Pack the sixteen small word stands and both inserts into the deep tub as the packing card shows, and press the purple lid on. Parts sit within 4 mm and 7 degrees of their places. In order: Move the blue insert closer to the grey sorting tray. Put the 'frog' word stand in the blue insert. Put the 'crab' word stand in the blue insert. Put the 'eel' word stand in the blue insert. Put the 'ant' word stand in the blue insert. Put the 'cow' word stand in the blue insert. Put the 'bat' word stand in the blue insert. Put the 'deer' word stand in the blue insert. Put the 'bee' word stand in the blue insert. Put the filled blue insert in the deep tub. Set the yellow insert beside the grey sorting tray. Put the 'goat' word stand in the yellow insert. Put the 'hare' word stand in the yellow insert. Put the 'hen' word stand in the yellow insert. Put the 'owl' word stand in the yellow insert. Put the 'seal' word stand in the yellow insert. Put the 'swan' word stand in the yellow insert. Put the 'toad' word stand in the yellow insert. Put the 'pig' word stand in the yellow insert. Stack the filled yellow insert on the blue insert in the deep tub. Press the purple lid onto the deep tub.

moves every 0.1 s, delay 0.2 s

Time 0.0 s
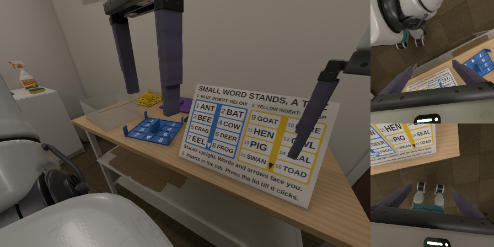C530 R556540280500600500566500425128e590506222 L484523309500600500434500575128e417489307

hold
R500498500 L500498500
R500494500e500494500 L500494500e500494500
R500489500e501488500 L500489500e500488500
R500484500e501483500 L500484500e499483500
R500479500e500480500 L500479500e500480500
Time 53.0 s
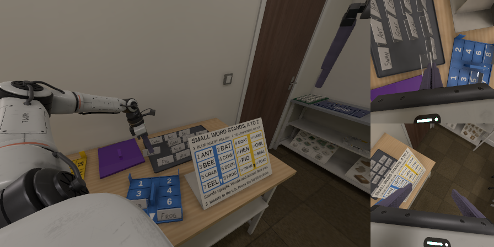C530 R588520317527591531576500435128e570495230 L456623386526597499538489408002e405528325

L497501443493507497500
L497501443493507497500
L497501443493507498500
L497501444494506498500
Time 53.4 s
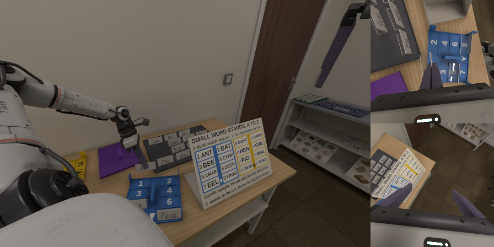C530 R588520317527591531576500435128e570495230 L454624357529595486527478406002e402514315

L497502444494506497500
L497501445494506496500
L497501448494506497500
L498501461495505498500
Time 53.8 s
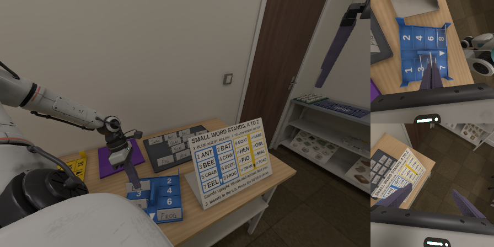C530 R588520317527591531576500435128e570495230 L453624335530592476519470406002e400509309

L499500475497503499500
L499500489
L499500497499501500500
hold
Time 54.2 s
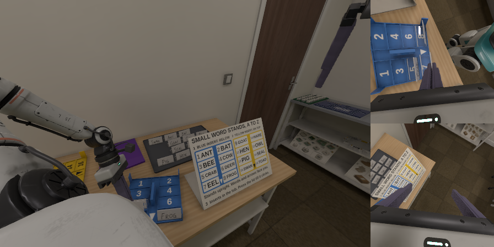C530 R588520317527591531576500435128e570495230 L452625317532589468511463408002e399505304

hold
hold
hold
L501506500500499500500
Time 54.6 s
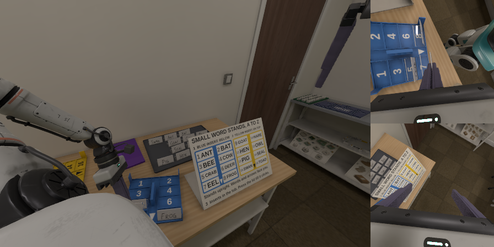C530 R588520317527591531576500435128e570495230 L452625316531589467510462408002e399506304

L501513499
L500520499
L498525500
L498526500501500499500
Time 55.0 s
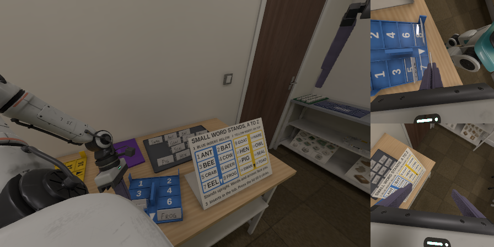C530 R588520317527591531576500435128e570495230 L453629316532589467511462408002e399507306

L498524500
L498518500
L499511500500500501522
L500505500
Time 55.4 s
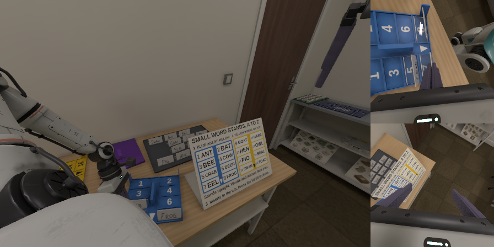C530 R588520317527591531576500435128e570495230 L452640316533589468510463408002e399516313

hold
hold
hold
hold
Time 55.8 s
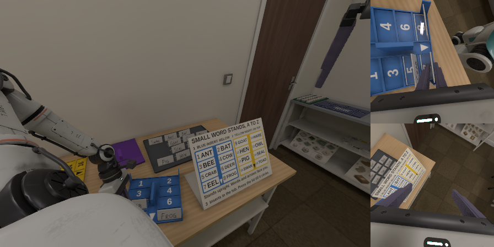C530 R588520317527591531576500435128e570495230 L452642316533589468511463408023e399517314

hold
hold
hold
L497491503
L493481507e494489485
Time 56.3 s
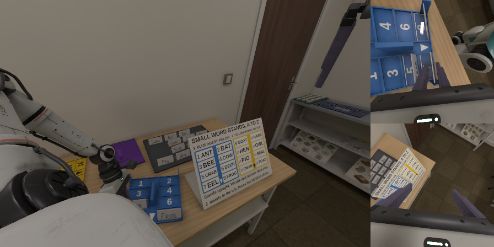C530 R588520317527591531576500435128e570495230 L452642316532589468511463408024e400517314

L489471511
L485466514
L480468520
L477473525
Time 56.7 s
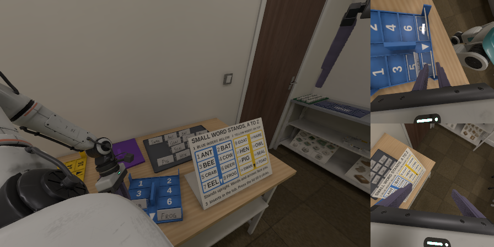C530 R588520317527591531576500435128e570495230 L449634319532589468511463408024e398512309

L474478527
L475482526
L481488520
L488493513
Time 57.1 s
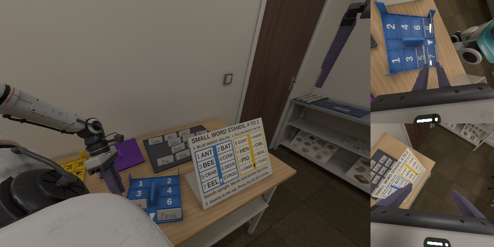C530 R588520317527591531576500435128e570495230 L439621329532589468511463408024e396508302

L495497506
L499499502
hold
hold
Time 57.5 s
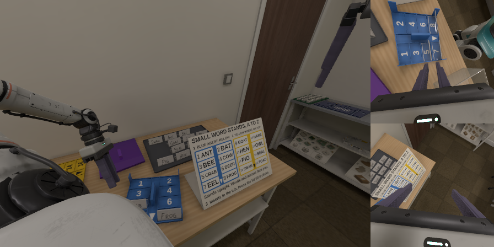C530 R588520317527591531576500435128e570495230 L433617336532589468511463408024e396509302

B501500499
B509500491
B524500477
B539499462
R506503502 B548498452
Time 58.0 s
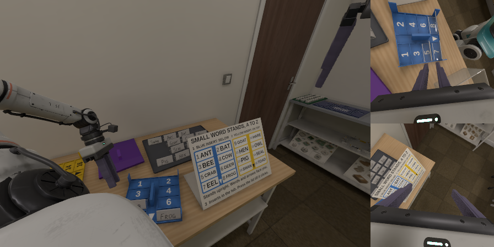C530 R588520317527591531576500435128e571495230 L433617336532589468511463408024e397509302

L502500501 B552497448
B549497452
L500500500 B539498461
B524500475
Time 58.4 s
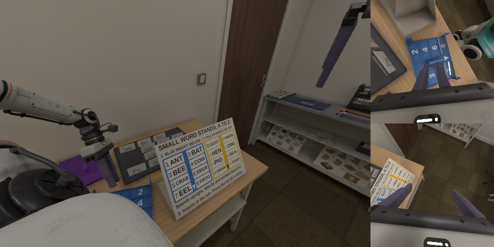C530 R589520316527591531576500435128e572495230 L433617336532589468511463408024e399509305

L498500498 B509500490
R495498499 L496500498
hold
R500500500
